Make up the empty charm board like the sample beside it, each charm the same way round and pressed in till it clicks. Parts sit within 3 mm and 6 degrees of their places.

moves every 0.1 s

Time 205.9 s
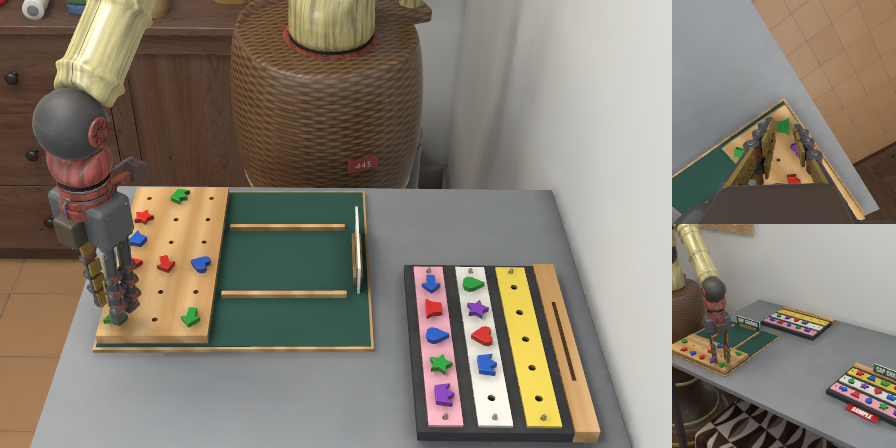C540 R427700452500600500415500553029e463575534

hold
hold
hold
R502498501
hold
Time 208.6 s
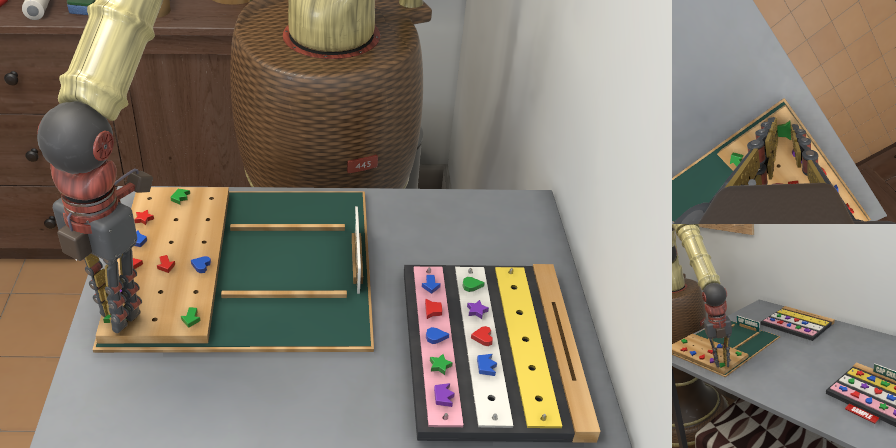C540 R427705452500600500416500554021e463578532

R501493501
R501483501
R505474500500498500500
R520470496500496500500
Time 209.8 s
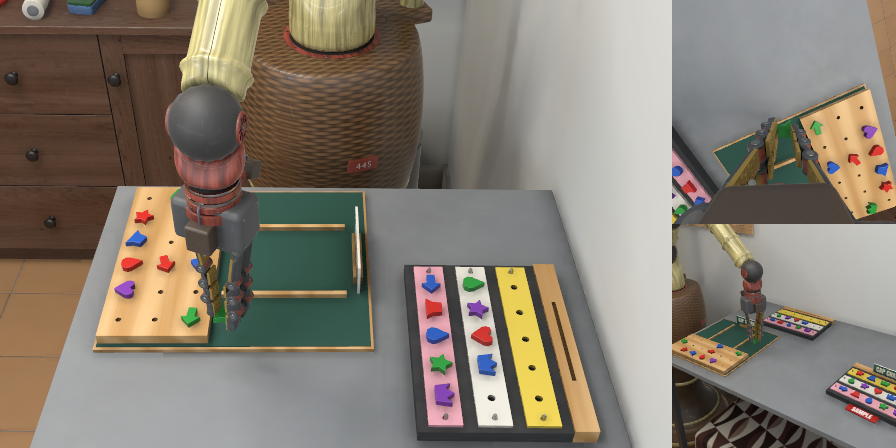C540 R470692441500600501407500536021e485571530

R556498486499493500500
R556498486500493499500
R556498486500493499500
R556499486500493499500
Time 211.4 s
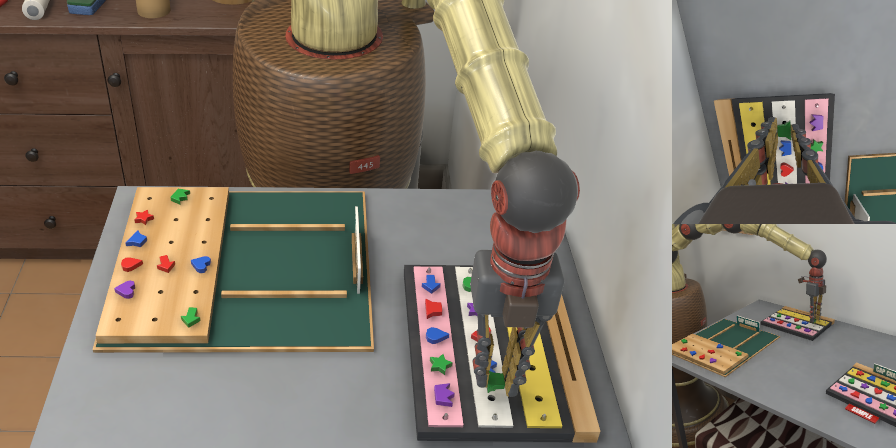C540 R551698419500600500400500501021e525594515

hold
hold
hold
hold
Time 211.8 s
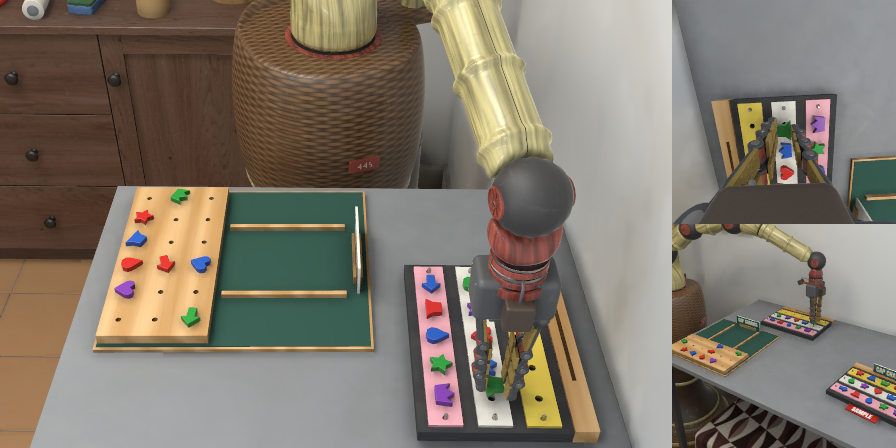C540 R551700419500600500400500501021e525594515

hold
R498498501
R498498501500499500500
R498498501
hold
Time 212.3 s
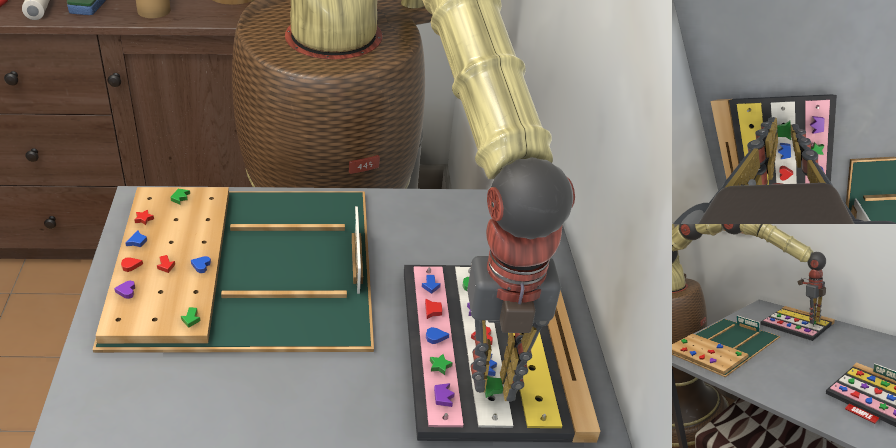C540 R551700419500600500400500501021e525595515

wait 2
R499500501
R500501501
R500503501
R500504501
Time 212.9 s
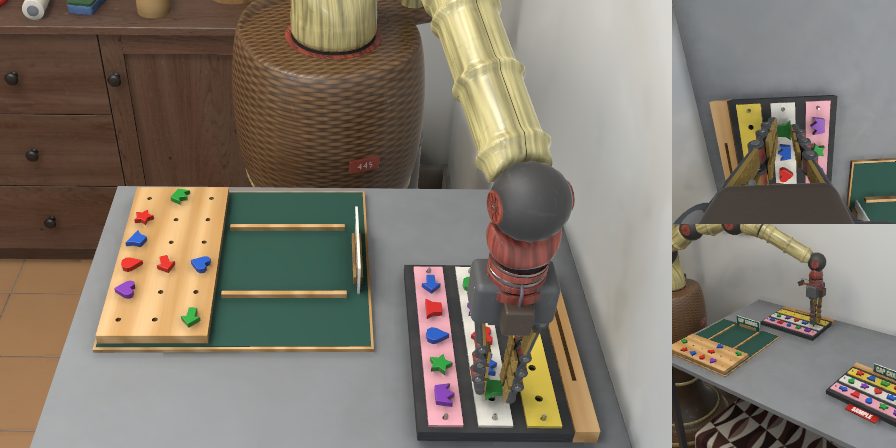C540 R551701419500600500400500501021e525595515

R499505502
R499504502
hold
hold
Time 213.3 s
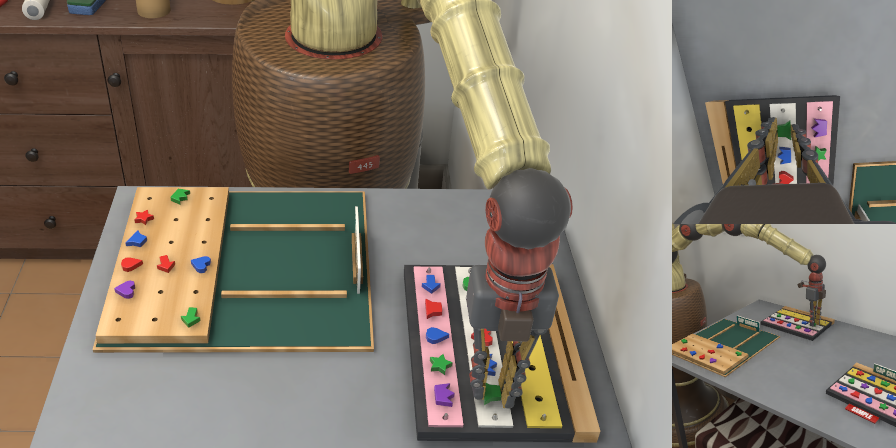C540 R551703419500600500400500501021e525596514

hold
R499502502
R499505502
R499509503
R499511504
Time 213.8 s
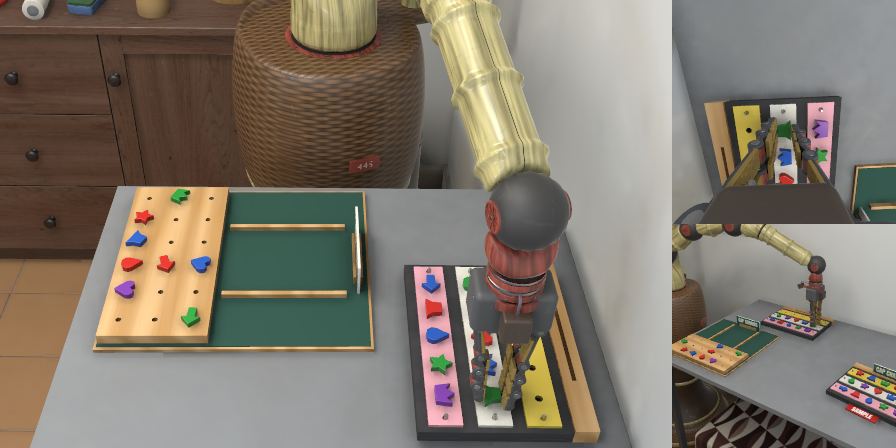C540 R551704419500600500400500501021e525597514

R498514505
R498516505
R498513504
R499508503
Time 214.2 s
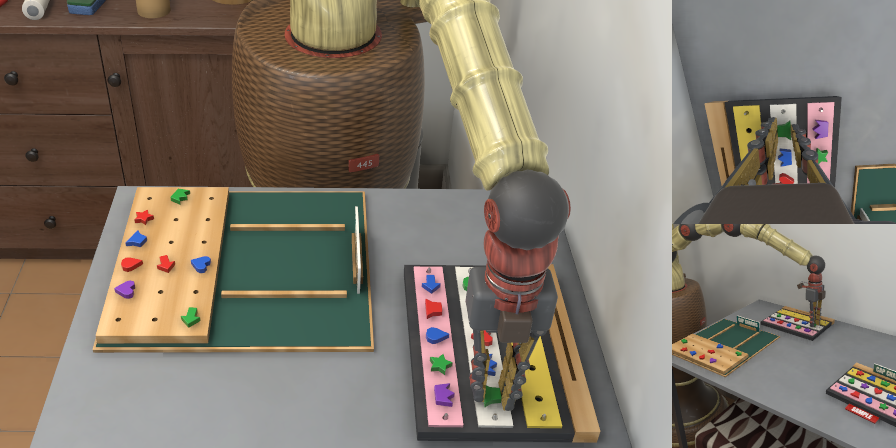C540 R551704419500600499400500501021e525598514

R499503503
R499499502
R499498502
R499497502
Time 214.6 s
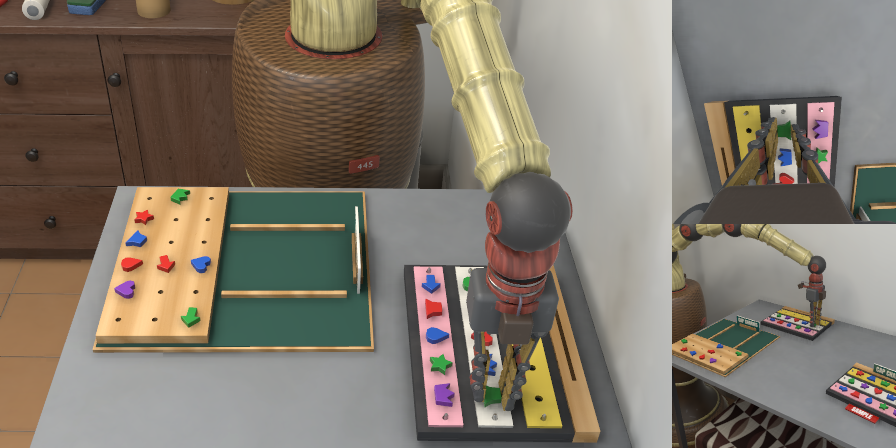C540 R551704419500600500400500501021e525597514

hold
hold
hold
hold
R499496503
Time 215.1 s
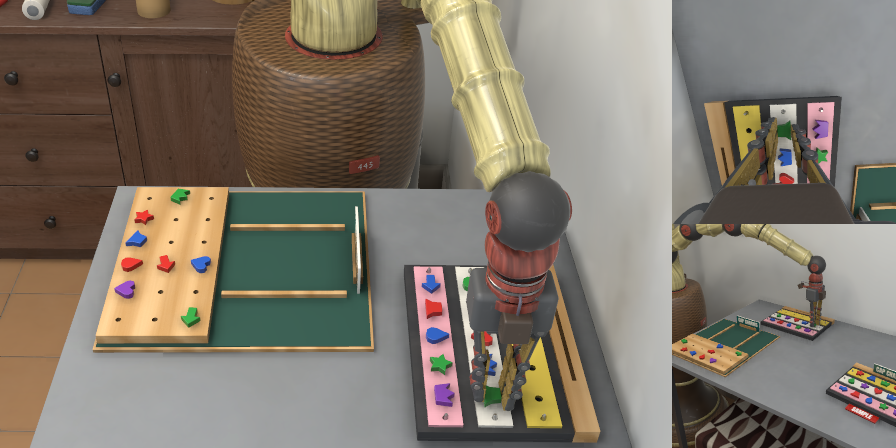C540 R551704419500600500400500501021e525597514

hold
hold
R499498502500500500500
hold
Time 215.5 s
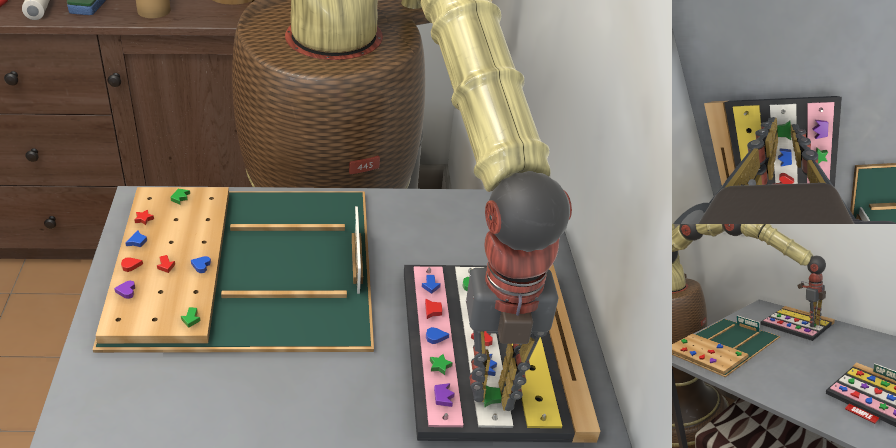C540 R551704419500600499400500501021e525596515

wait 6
R499498502500500500515
hold
hold
hold
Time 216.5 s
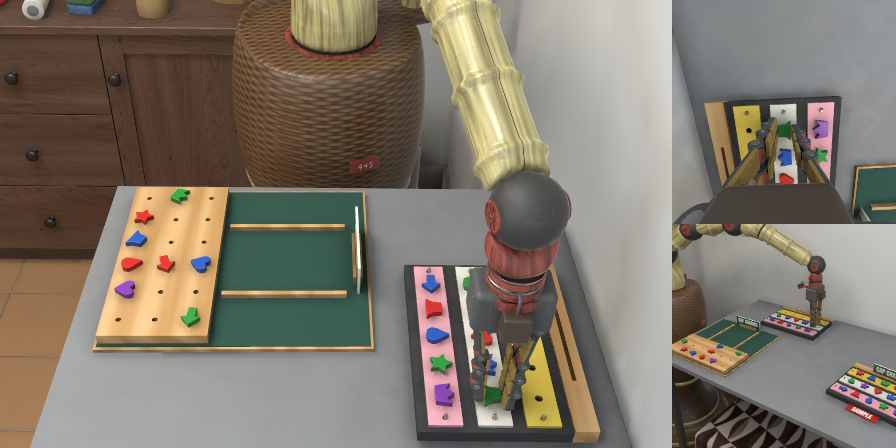C540 R551704419500600499400500501021e525596515

hold
hold
hold
hold
